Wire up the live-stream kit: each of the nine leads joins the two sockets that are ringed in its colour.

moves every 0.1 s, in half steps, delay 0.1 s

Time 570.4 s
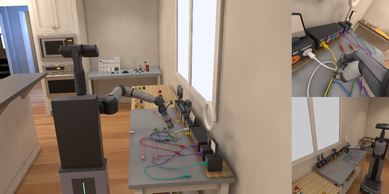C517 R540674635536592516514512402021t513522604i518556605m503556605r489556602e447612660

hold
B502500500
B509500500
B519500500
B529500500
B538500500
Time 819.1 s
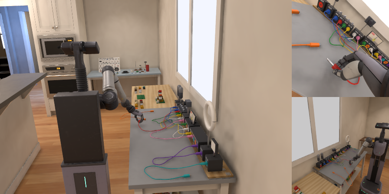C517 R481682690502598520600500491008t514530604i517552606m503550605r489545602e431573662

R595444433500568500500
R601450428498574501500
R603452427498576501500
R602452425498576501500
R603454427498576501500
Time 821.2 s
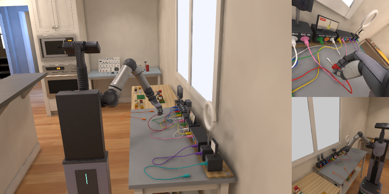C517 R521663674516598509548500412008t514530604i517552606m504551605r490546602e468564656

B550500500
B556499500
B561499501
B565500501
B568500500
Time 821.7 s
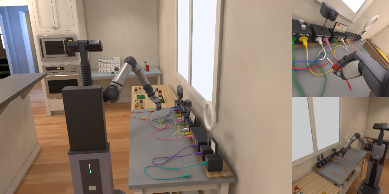C517 R520664705516598509548500412008t514530604i517552606m504551605r490546602e467564686

B570500500
B571500500
R500498500 B572500500
B571499500
B570499501
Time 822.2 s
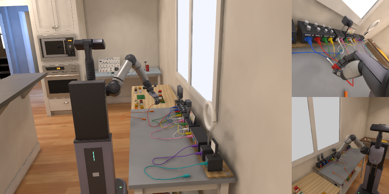C517 R518663743516598509548500412008t514530604i517552606m504551605r490546602e466564724

B567500501
B563500500
B558500500
B553500500
B547500500
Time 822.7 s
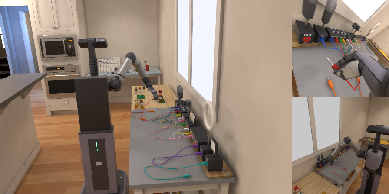C517 R517664777516598509548500412008t514530604i517552606m504551605r490546602e464564757

B540499500
B532499500
B524500500
B516500500
B508500500
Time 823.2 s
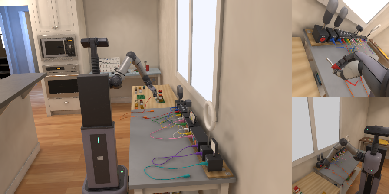C517 R516664793516598509548500412008t514530604i517552606m504551605r490546602e464564773

hold
hold
hold
hold
hold
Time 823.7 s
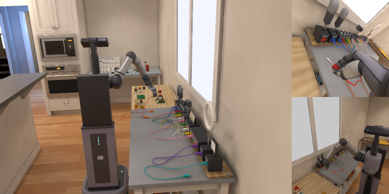C517 R516663793516598509548500412008t514530604i517552606m504551605r490546602e464564773

R507510489500510500500
R519522473500522500500
R534540452500538500500
R545552438500548500500
R545554435500550500500
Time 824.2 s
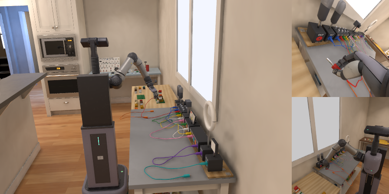C517 R521669786518598506532500405008t514530604i517552606m504551605r490546602e470568774

R541548440499546498500
R530536454499536498500
R522526466499526498500
R513516478502516499500
R509508488
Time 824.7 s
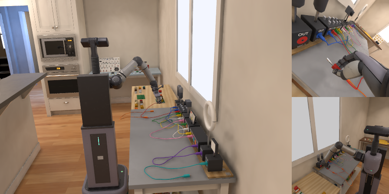C517 R528677777519598501507500400008t514530604i517552606m504551605r490546602e478576773

R503504493502504499500
R501500497500502500500
hold
hold
hold
R523506500499496498500
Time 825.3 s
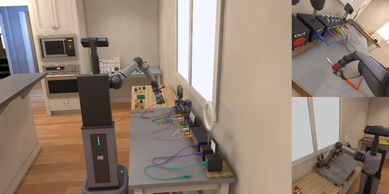C517 R529678776519598501505500400008t514530604i517552606m504551605r490546602e479577773

R551512500501490497500e520530502
R583520502501484497500e531546498
R597522502501482497500
R590518502501484497500
R573512501501490497500t502522491i499486495m500494497
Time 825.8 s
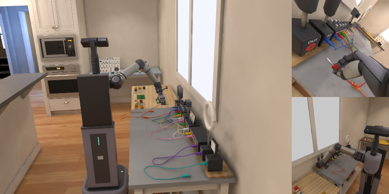C517 R542681777520598502513500401008t514530604i517552606m504551605r490546602e485586772

R551504500501494497500t503524489i499484494m500493497r500497499
R532500499t502519492i500487495m500495497r500498499
R517498501
Rm500495498
hold
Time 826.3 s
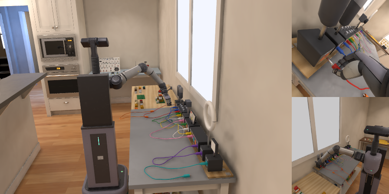C517 R551683777521598503517500401008t515530604i518552606m503550605r490545601e488591770

hold
hold
R500496500499494498500
R502496499501490497500
R504496500
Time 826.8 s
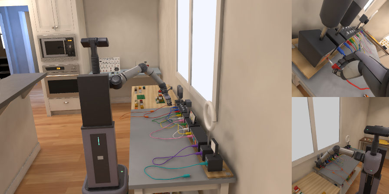C517 R552682777521598504519500402008t515530604i518552606m503550605r490545601e488590771

R509498499
R512498500
R512498500
R509498499
hold
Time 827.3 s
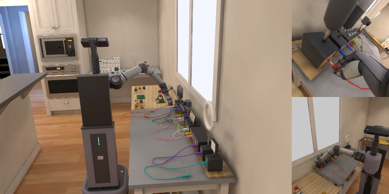C517 R554682777522598505521500402008t515530604i518552606m503550605r490545601e489591770

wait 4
Rt500519492m501495498
R499496498
hold
hold
hold
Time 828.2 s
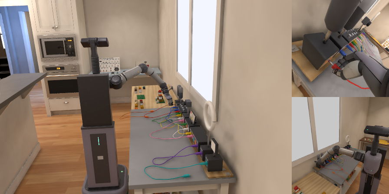C517 R554682777522598505521500402008t514530604i518552606m504550605r490545601e489591770

R500498500t501522490i499485494m500494497
R503498501t501524489i499484494m500493497
R507498500499498498500t501525488i499483493r500498499
R513498502t502528485i499481492m500492496r500497499
R515498502t503531483i499479491m500491496
R517498501t504533481i499478490m501490495
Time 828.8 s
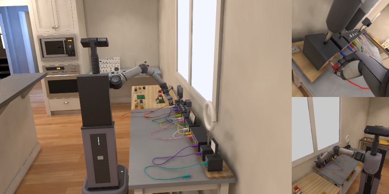C517 R556682777522597504522500402008t514531604i517552606m503550605r489545601e490593770

R517498501
R516498500
R517496501r501497499
R520498502
R523498503
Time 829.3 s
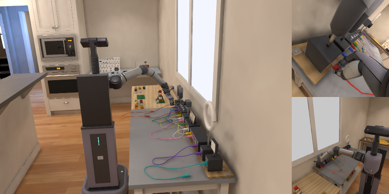C517 R558682778522598504522500402007t513531604i514552605m504550605r490545601e491595769

R523498503
R521498504
R521498504
R521498504
R525498506
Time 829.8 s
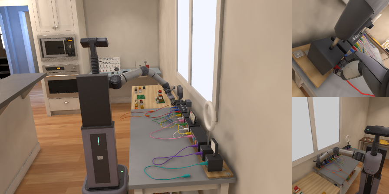C517 R561682778521598504522499402007t512531604i514552605m504550605r490545602e492598768

R529498506
R532498506
R535498507
R540498509
R505506501500500500500
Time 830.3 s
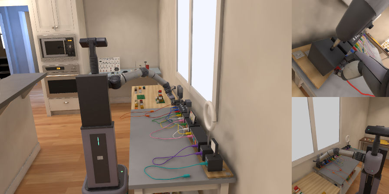C517 R561682778520598503521499402008t510531604i514552605m504551605r489547602e493601768

hold
hold
hold
hold
hold
R497506499
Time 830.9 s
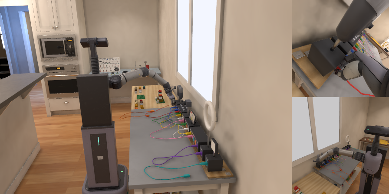C517 R561682778520598503520499402008t511531604i514551605m504551605r490548603e493599768

R492506498
R489506497
Rt505533482
hold
hold
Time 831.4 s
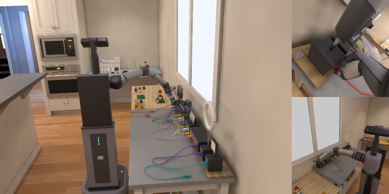C517 R561682778521598504521499402008t513531604i515551605m504550605r490546602e492597768

hold
Rt501518493i501488496m500495498r500498499
R496506498t499500500i500499500m500499500r500501500
R495504499t500499500i500501500m500501500r500502500
R495504499t500498500i499503500m500503500r500503500
R495500499t500497500i499504500m500504500r500504500
R492496498t500494500i500505500m500504500r500509500
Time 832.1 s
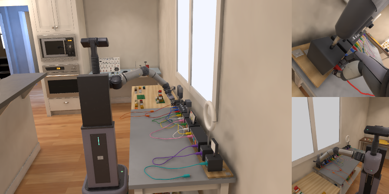C517 R560683778520598504521499402014t513527604i514555606m504554605r490549602e492598768

R483482499t499494500i502502500m500502500r500507500
R469470500t500497500m499501500
R446454500t500499500e471430506
R422448495i501499500e457412507
R403452493i501499500e448408510
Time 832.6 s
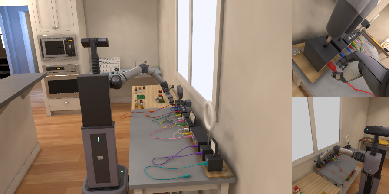C517 R554678778520598504521499402022t513522604i516557606m503556605r490556602e490591768

R393464492e445418510
R402478491e451436508
R417486494e460454508
R446492495e475474506
hold
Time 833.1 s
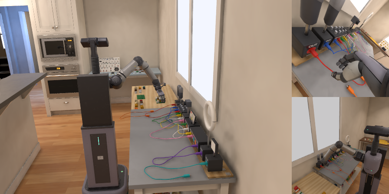C517 R534672777521598504521499402021t513522604i517556606m503556605r490556602e478574771

hold
R497500499
hold
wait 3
R497498502
hold
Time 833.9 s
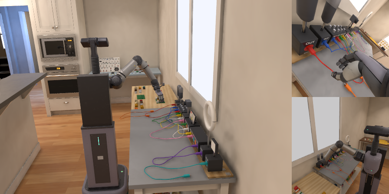C517 R533672776520598504521499402021t513522604i517556606m503556605r490556602e477573771

hold
hold
hold
B497500500
B488501500
B474501500
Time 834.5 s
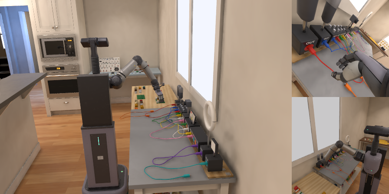C517 R533672776520598503521499402021t513522604i517556606m503556605r490556602e477573769

B461500500
R498496489 B450500499
B443501499
B438501499
B437501499
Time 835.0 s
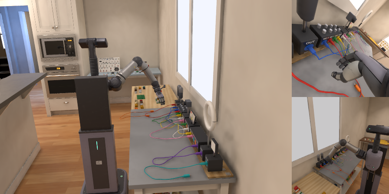C517 R534673751520598504521499402021t513522604i517556606m503556605r490556602e478573742

B438501499
B443501499
B450500500
B460500500
B472500500
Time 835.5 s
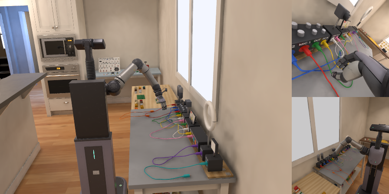C517 R535672720520598504520500402021t513522604i517556606m503556605r490556602e479573713

B486500499
hold
hold
hold
hold
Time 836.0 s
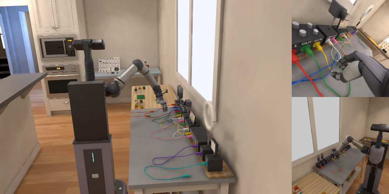C517 R535673716520598503520499402021t513522604i517556606m503556605r490556602e480573710

hold
hold
hold
R495500503
R477502509500504500500
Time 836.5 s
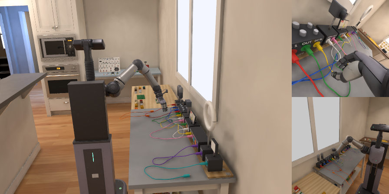C517 R535672715520598503520499402021t513522604i517556606m503556605r490556602e480573710

R454504521500508500500
R422510537500514500500
R397514550501518502500
R381518558501520502500e461502540
R373518560501522502500e462506542
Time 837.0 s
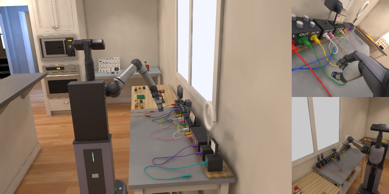C517 R522675722520598502512500401021t513522604i517556606m503556605r490556602e475573715

R371518561501522502500e473510533
R374518562501522502500e483514526
R388516554499520503500e497518518
R404514546501518502500e499518517
R426510535501514502500e498516513
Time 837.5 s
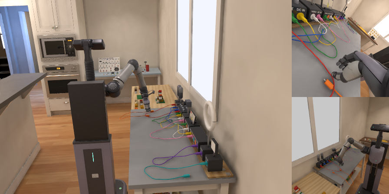C517 R497679734520598499497500400021t513522604i517556606m503556605r490556602e470575721

R445508526501510502500e502514508
R464504517e508512502
R477502509e514508496
R488500503500502500500
R494498501
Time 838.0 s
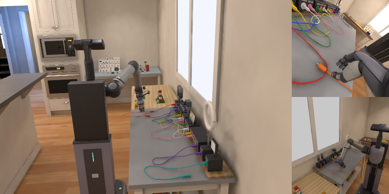C517 R488680739519598498491500400021t513522604i517556606m503556605r490556602e471578721

R496498500
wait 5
R499498498
hold
hold
R507504508500486500500
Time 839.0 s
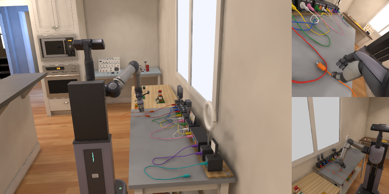C517 R487680739519598498491500400021t513522604i517556606m503556605r490556602e472578721

R515508517500472500500
R525512527500456500500
R530514534500446500500
R532516537500440500500
R533518539502438499500
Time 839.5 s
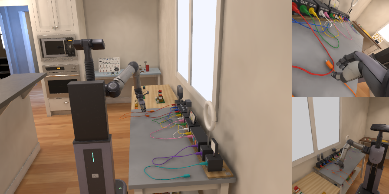C517 R492682743519598503516500401021t513522604i517556606m503556605r490556602e470579723

R534522538502440499500
R533526536501442502500
R524532525500458500500
R513536513500474500500
R503532505
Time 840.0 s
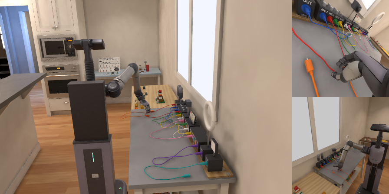C517 R498689751516598510553500415021t513522604i517556606m503556605r490556602e469584727

R498524501
R498514501
hold
hold
hold
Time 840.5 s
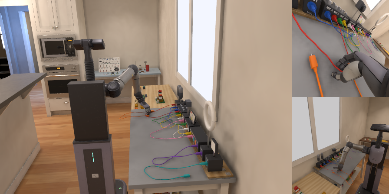C517 R498692752516598510555500416021t513522604i517556606m503556605r490556602e469586729

hold
Rt500505500i500494500m500495500r500495500
R499500498
Rt500505500i500493500m500495500r500495500
R499498498t500504500i500493500m500495500r500495500
R499496498t500504500i500493499m500495500r500495500
Rt500504500i500493499m500495500r500495500
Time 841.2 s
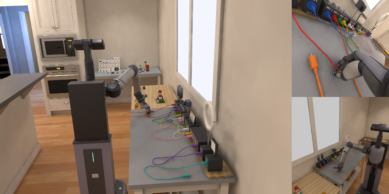C517 R498693752516598510555500416009t513528604i517548606m503550605r490550602e469587729

R497496499t500505500i500494499m500495500r500495500
R497496499t500505500i500495499m500495500r500495500e494496501
R497490499t500506500m500495500r500495500
R499482498t499507500m500495500r500494500
R499470498t500506498m500499499
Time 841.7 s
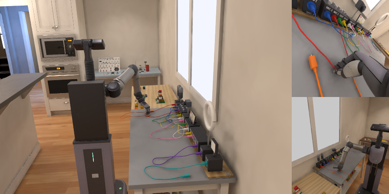C517 R498692752516598510555500416000t513531606i518543606m503542606r489542603e468585728

R501462495502500499500t501513496i499491497m501496498
R512460481502494499500t501518493i499488495m501495497
R523464465502486499500t502519493i499488495m500494498
R535474449500478500500m500495498
R543486439500474500500
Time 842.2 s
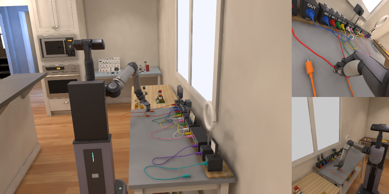C517 R501685748515598512559501419000t514533606i522541605m503540605r489538603e470578723

R545494435500472500500m501496498
R547500434500472500500t499519493i494490496e504478479
R544506437500472500500e502486487
R542514442499474498500
R528526457499482498500i497488495
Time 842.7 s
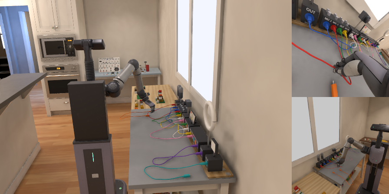C517 R511685735513598515574501432000t513534606i519542605m504538604r489538603e471574719

R516534476
R505534490
R501526497500498500500i494490496
hold
R497506499i495489495
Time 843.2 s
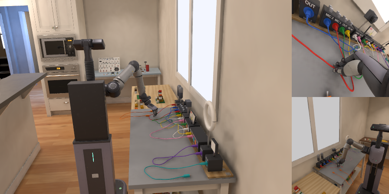C517 R514691731512598515578500437000t514534606i520542605m504537604r489538603e472578721

hold
hold
hold
R501500497t501518493m500499499
R502500496t500509496i499497499m499506501r499507501
Rt500493499i500514502m499514501r499516502
